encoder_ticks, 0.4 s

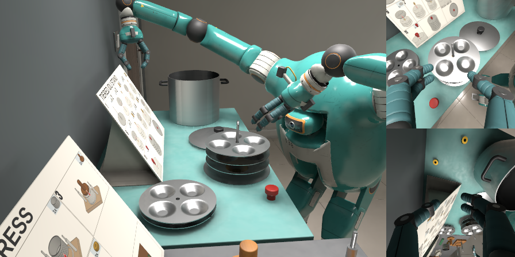R joints 156 96 -119 51 -60 113 1, 448 -560 1129, 3 27 -96, -97 23 4, 39, tips 0 -29 146, 12 27 146, -12 27 146. L joints 108 83 -53 136 -72 56 -89, 383 49 1057, 20 -65 -74, -98 -17 -11, 64, tips 0 41 146, 12 -40 147, -12 -40 147. Torso joints 401. Base. Camera 1022 594 1356, -55 -75 -36, -80 59 -2
3818,3143,697,2631,1362,3331,2062,39,0,-29,146,12,27,146,-12,27,146,3272,2992,1448,3598,1225,2681,1039,64,0,41,146,12,-40,147,-12,-40,147,401,0,0,2048

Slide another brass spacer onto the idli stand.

3760,3145,674,2645,1337,3258,2429,40,0,-30,145,12,28,146,-12,28,146,3272,2992,1448,3598,1226,2681,1039,65,0,42,146,12,-40,147,-12,-41,146,401,0,0,2048
